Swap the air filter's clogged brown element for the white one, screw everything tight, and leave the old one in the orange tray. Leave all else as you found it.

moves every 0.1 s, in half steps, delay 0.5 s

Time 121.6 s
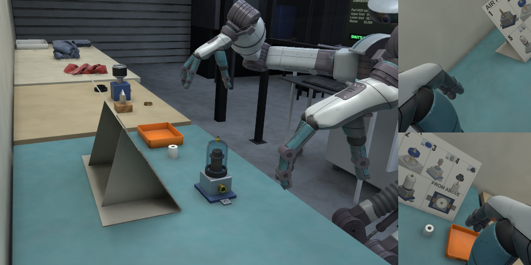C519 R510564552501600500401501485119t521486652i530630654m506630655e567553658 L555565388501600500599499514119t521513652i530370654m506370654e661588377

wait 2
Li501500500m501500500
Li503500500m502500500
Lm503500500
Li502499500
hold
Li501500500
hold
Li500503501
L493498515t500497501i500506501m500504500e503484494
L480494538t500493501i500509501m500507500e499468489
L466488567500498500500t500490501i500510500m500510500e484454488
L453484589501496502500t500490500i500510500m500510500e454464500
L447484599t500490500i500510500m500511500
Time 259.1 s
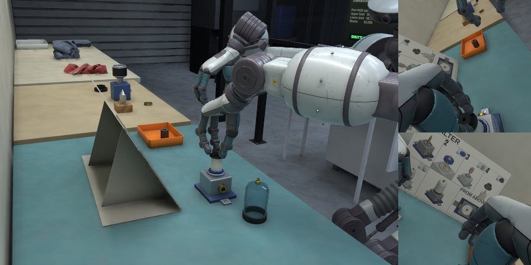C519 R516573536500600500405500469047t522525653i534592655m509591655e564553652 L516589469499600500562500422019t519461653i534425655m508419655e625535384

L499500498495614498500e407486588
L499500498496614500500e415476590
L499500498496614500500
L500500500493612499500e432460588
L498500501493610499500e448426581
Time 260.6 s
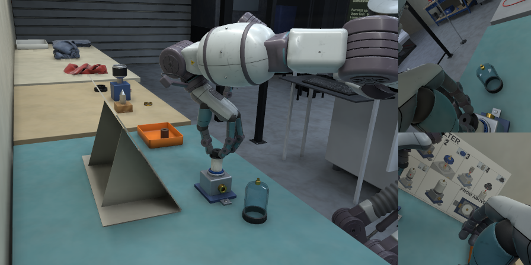C519 R516573536500600500405500469047t522525653i534592655m509591655e564553652 L515589469501600501406501533019t521462653i534426655m508421655e584518428

Lt500501500i500499500m499500500
L499500498m500499500
Li500498500
Lt501501500m500498500
Lt501505500i500495500m500495500
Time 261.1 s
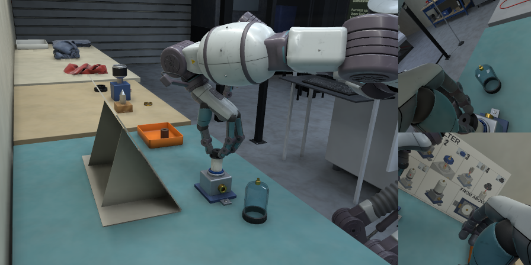C519 R516573536500600500405500469047t522525653i534592655m509591655e564553652 L515589469500600500406500534020t520463654i534426655m508420655e584517428

Li500492500
Lt500502500m501499500
Li499497500m501501499
hold
hold
L500500500500476500500
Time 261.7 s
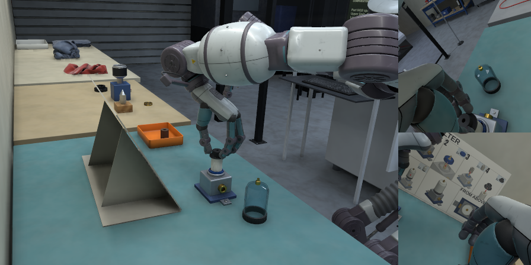C519 R516573536500600500405500469047t522525653i534592655m509591655e564553652 L515589469500600500406500533028t521467654i534421655m508416655e584517428

L502500499500434500500e502512487
L501500497502400499500e512512473
L501500497502388499500
L501500497503386501500e539510438
L502498499503384501500
L504496498503384501500
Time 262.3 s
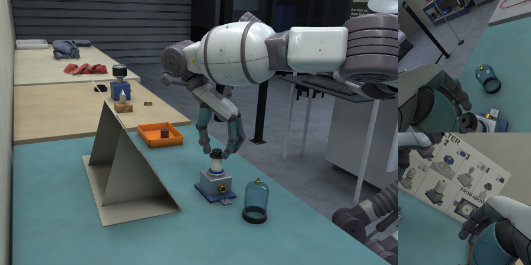C519 R516573536500600500405500469047t522525653i534592655m509591655e564553652 L515589469500600500406500533031t521468654i533417655m509416654e584517428

L504498500504384500500
L502498499505384502500e588530397
L502498499505384502500
L503498501504388503500e596492420
L504496503504394503500
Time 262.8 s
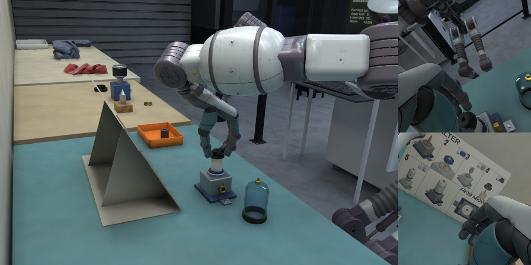C519 R516573536500600500405500469047t522525653i534592655m509591655e564553652 L515590469500600498419499442031t521468654i533417655m509416654e591519416

L502496504505402504500e579454457
L501498502505412504500
L501498502502422504500e548436492
L501500502502428504500e536426508
L499498503502436504500
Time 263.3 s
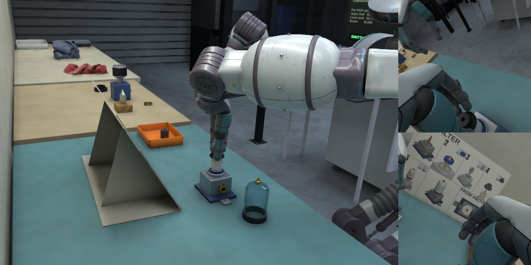C519 R516573536500600500405500469047t522525653i534592655m509591655e564553652 L516590468501600498504498400031t521468654i533417655m509416654e611522396

L501498502501440502500e519436519
L501498502498444501500e510458515
L500500500498444501500e504482507
L497500499499440503500e498500501
L500502500499436503500e489520497
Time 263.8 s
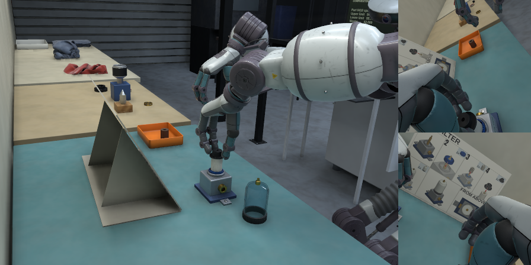C519 R516573536500600500405500469047t522525653i534592655m509591655e564553652 L516589469501600500570499429031t521468654i533417655m509416654e625507391

L498500501499434503500e479534495
L498498501498426501500e465548499
L497500499498412501500e444560510
L498500501498398501500e424572523
L496500500498388501500
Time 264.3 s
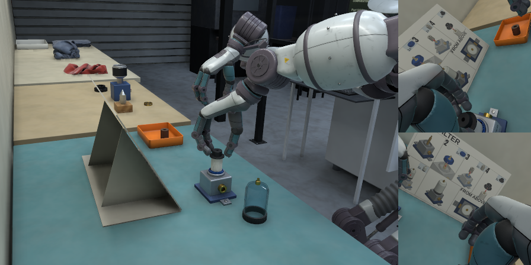C519 R516573536500600500405500469047t522525653i534592655m509591655e564553652 L516589469501600500596499471031t521468654i533417655m509416654e627499394

L496502500499384498500
L496500502497386499500e408484591
L499498503496386497500e416476596
L500498500496386497500e426478593
L500500500496384497500e434482591
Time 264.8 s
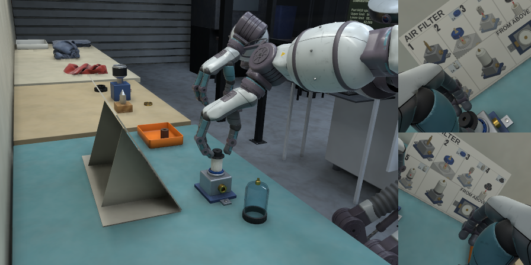C519 R516573536500600500405500469047t522525653i534592655m509591655e564553652 L516589469500600501595500530031t521468654i533417655m509416654e617512394

L499502498498384496500e445478587
L497500499498396496500t500496500i500504500m500503500e456468583
L497496499498422496500t500493500i500506500m500505500
L500496500498446496500i500506500m500505500e483488536
L502500499499456498500t500494500i500506500m500501500e489482534
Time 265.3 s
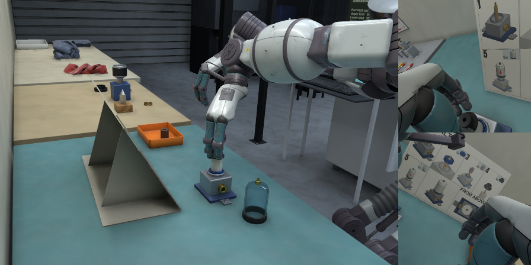C519 R516573536500600500405500469047t522525653i534592655m509591655e564553652 L515589469499600502519498598031t521468654i533417655m509416654e597510413

L501500502499458498500t500499500i500506500e495442557
L501502502499460498500t501499499i500506499e500412584
L500500500500472500500t502490497i499503498m500505498e504424573
Lt503480494i499507497m499509497
Lt504472492i498511496m499512496
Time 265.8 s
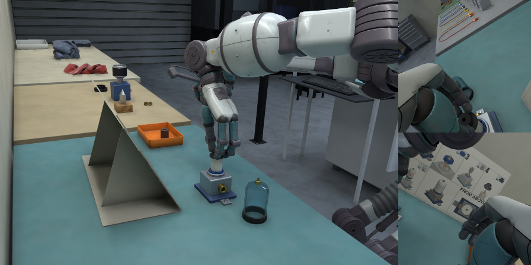C519 R516573536500600500405500469047t522525653i534592655m509591655e564553652 L515589469500600501444499583023t521464654i533422655m509419655e588506428

L499500498500502500500t503473492i498513496m499513495
L500500500500536500500t503476492i498511496m500512495e507500485
L500502500500578500500t503474491i497513495m500513494e518516445
L502502499500606500500e528524418
L501500497501614502500e537530405
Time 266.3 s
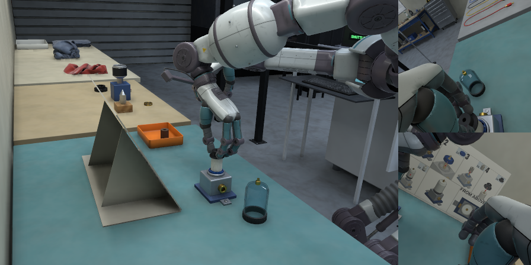C519 R516573537500600500405500469047t522525653i534592655m509591655e564553652 L515589469500600500424500565020t520463653i534425655m509419655e588492442

L500500500501616502500i497513496e545538395
L500500500502616504500e554556382
L502500499504614503500e562570375
L502500499503614501500e571578375
L502500499503614501500e577582383
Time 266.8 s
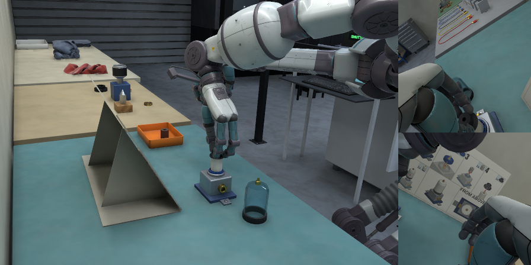C519 R516573537500600500405500469047t522525653i534592655m509591655e564553652 L515589469501600500458501591019t520461653i534425655m509419655e590495435

L502500499503614501500
L502500499503610501500e586546412
L502500499503606501500
L502500499503598501500
L502500499504590500500e556530456
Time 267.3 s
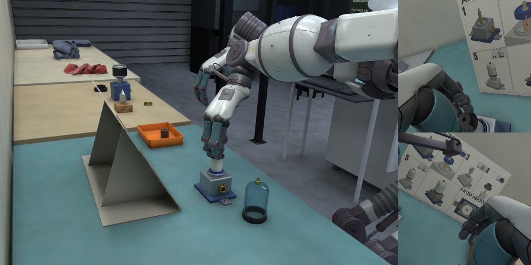C519 R516573536500600500405500469047t522525653i534592655m509591655e564553652 L515589469501600499553500585019t520461653i534425655m509419655e603508408

L502500499504582498500
L503500501502578499500
L502500499502574499500
L502500499502572499500
L502498499501574497500t505476492i497514495m500515494e484566495
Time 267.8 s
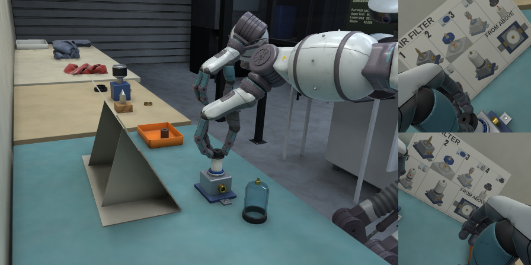C519 R516573536500600500405500469047t522525653i534592655m509591655e564553652 L516589469500600498600500510019t520461653i534425655m509419655e622520389

L502498499501576497500e472576504
L502500499501578497500
L503500501499584498500
L504498500499592498500t502478493i498513495m500513494
L504500500496600497500t502476492i498514495m500515494e426518552
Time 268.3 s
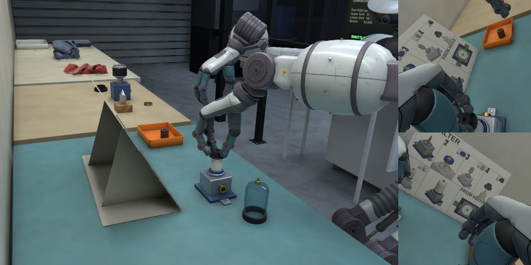C519 R516573536500600500405500469047t522525653i534592655m509591655e564553652 L516590469499600499584500446019t520461653i534425655m509418655e627527384

L504500498496606497500
L499498498496612497500t500476492i498514495m499508497e404502580
L497500499496614497500t498477492e404494587
L497500499495616498500e409480593
L496498500494616501500t494478492m500508497
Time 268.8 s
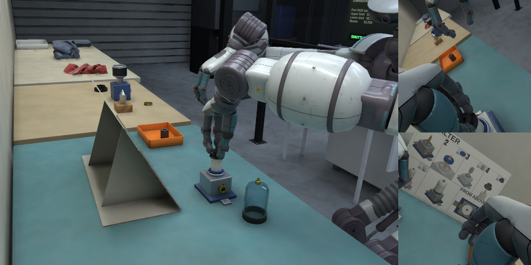C519 R516573536500600500405500469047t522525653i534592655m509591655e564553652 L515590469499600501530501404019t522461653i533425655m509419655e618541388

L496498502493614499500e429456591
L496500505493610499500t490480492e445430583
L495498507494608501500t495478492i498510497m500509497e460394577
L496498509496610500500e475382575
L497498506496606500500e488396561
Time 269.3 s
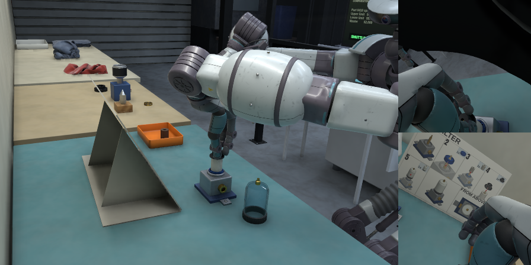C519 R516573536500600500405500469047t522525653i534592655m509591655e564553652 L516590468499600502440501420013t528458653i534426655m508423653e597542405

L498498505496572500500e494436540
L498496505496534502500
hold
hold
hold
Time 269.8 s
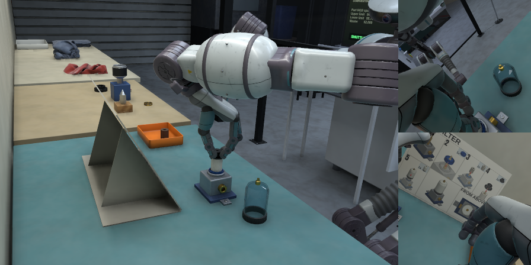C519 R516573536500600500405500469047t522525653i534592655m509591655e564553652 L515590468500600502400500502007t537454652i534428654m508425653e585525423

Lt492490496i498506497m501503498
Lt490504501i500494500m501494501
Lt488521503i501482501m501486502
Lt488525504i500486501m501482503
Lt487527502i500485500m501487501
L499498498t490513500
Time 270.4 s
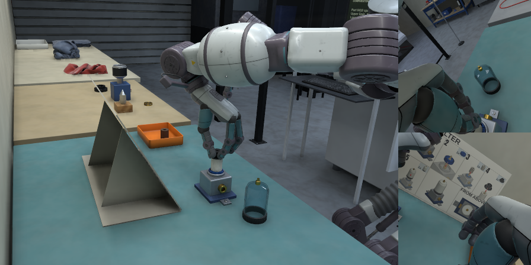C519 R516573536500600500405500469047t522525653i534592655m509591655e564553652 L515590468500600500406500533002t540450651i534429654m508426652e584517428

Lt494503499
hold
hold
hold
L500486500500490500500
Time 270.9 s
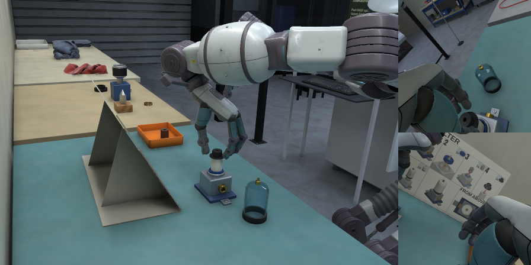C519 R516573537500600500405500469047t522525653i534592655m509591655e564553652 L515589469500600500406500534044t527474654i534412655m509408655e584516428

L500460500500476500500e506472506
L510442485500454500500t500503500i500496500m500497500e519462489
L528440464500432500500t500506500i500493500m500493500e541468455
L546460438502414499500t500509500i500490500m500490500e563488415
L558478418502406499500t500509500i500491500m500491500e585494392
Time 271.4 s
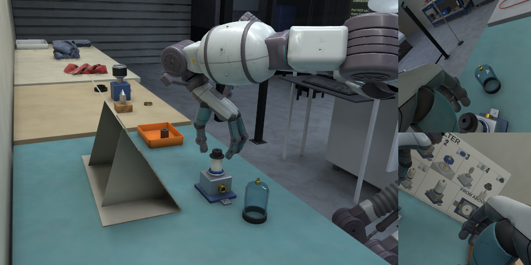C519 R516573536500600500405500469047t522525653i534592655m509591655e564553652 L515589469500600500406500534051t522478653i534407654m509407654e584516428

L563496411502402499500e603500380
L566506412504400498500e619508376
L558512423504410500500e615526385
L548520437504428500500e597552402
L529518461502454499500e567550434
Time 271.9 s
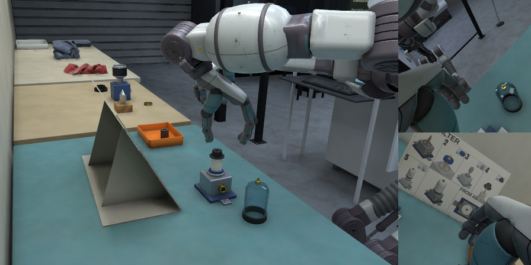C519 R516573537500600500405500469047t522525653i534592655m509591655e564553652 L521577461499600499402499482066t521485653i534398654m509398654e592510421

L515512481502478499500e532534467
Le509510491
hold
L500500500
hold
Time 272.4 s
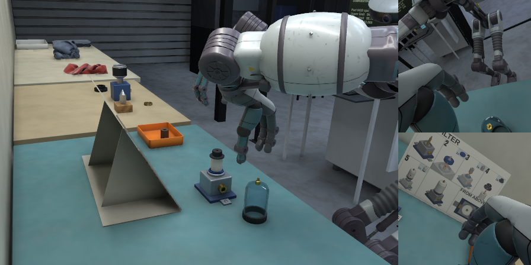C519 R516573536500600500405500469047t522525653i534592655m509591655e564553652 L535580443499600499439499421074t521489653i534394654m509395654e618514393

hold
L499502498
hold
L501500497
hold
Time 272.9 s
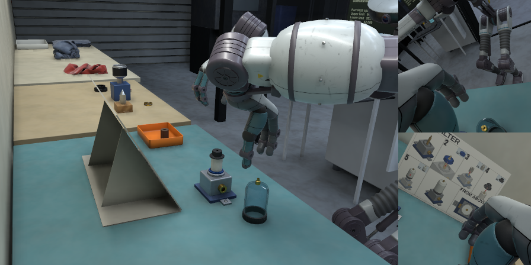C519 R516573536500600500405500469047t522525653i534592655m509591655e564553652 L536580442500600500443500418074t521489653i534394654m509395654e622518389

hold
hold
L507522492e505530488
L512544484t500496500i500502500m500502500e510546481
L514564483t500497500i500501500m499500500e511540483
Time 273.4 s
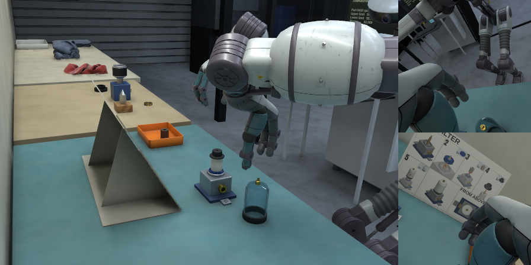C519 R516573536500600500405500469047t522525653i534592655m509591655e564553652 L536581441500600500443500418074t521489653i534394654m509395654e622518389

L506564490t500492500i500503500m500503500
L503566496t500499500i500502500m500501500
L500566500t500498500i500505500m500505500
L500558500t500496500i500505500m500505500e493522499
L500550500t500496500i500505500m500505500e494512501
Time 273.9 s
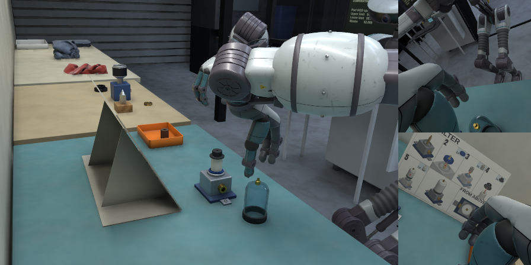C519 R516573537500600500405500469047t522525653i534592655m509591655e564553652 L538585440500600500443500418073t521489653i534395654m509395654e623523387

L500528500t500496500i500505500m500505500
L501512502t500497500i500505500m500505500
Lt500497500i500505500m500505500
Lt500497500i500505500m500499500
Lt500496500i500505500
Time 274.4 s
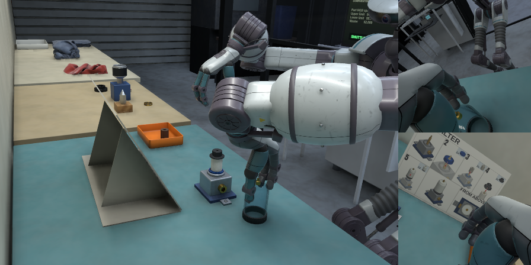C519 R516573536500600500405500469047t522525653i534592655m509591655e564553652 L538602438500600500443500418061t522482653i534401654m509401654e623530386

Lt500499500i499500500m500501500
Lt501490499i499505499m500507499
Lt502479496i499510498m500512497
Lt502472493i499514497m499513496
Lt502474494
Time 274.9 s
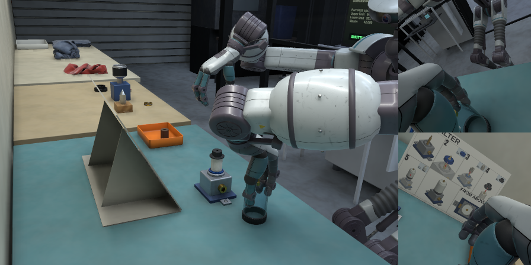C519 R516573536500600500405500469047t522525653i534592655m509591655e564553652 L538604439500600500443500418051t522478653i534408655m509405654e623530386

L500500500t502473493i499515497m499514496
hold
hold
L499500503
hold
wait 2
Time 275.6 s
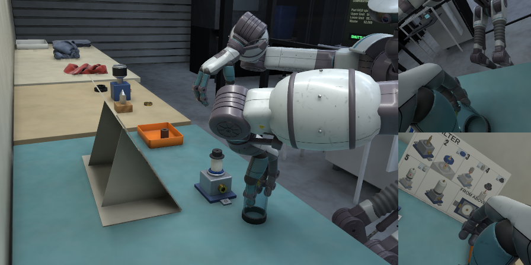C519 R516573536500600500405500469047t522525653i534592655m509591655e564553652 L538605439500600500443500418047t522475653i534409654m509407654e623530386

L502472499500492500500
L502442499500484500500
L500416500500478500500e525472491
L499410503500472500500e526464493
L492406514502454499500e532476487
L483408527502434499500e540492481
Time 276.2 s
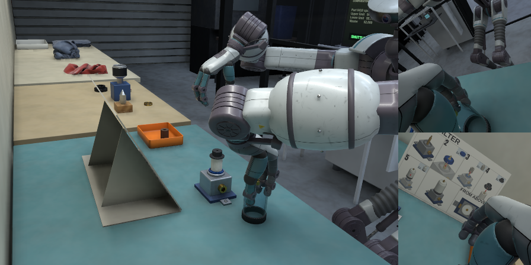C519 R516573536500600500405500469047t522525653i534592655m509591655e564553652 L538604439500600500443500418046t522475653i534409654m509407654e622530386

L466416550502420499500e531494485
L451428568500414500500e517494493
L437442585501418502500e495480507
L431456590502424504500e485470515
L434470591502434504500e473472522
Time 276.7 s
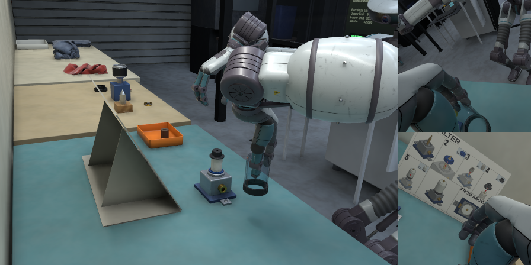C519 R516573536500600500405500469047t522525653i534592655m509591655e564553652 L537584441500600500469500405046t522475653i534409654m509407654e629524384

L443482584502442504500e469484522
L460506561502460504500e475496516
L478524535502478504500e487498509
L491526512
L497512504
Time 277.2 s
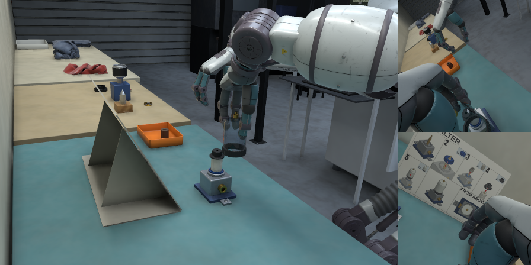C519 R516573536500600500405500469047t522525653i534592655m509591655e564553652 L523568458501600499537499407046t522475653i534409654m509407654e630520384

hold
hold
hold
L498520501
L498538501
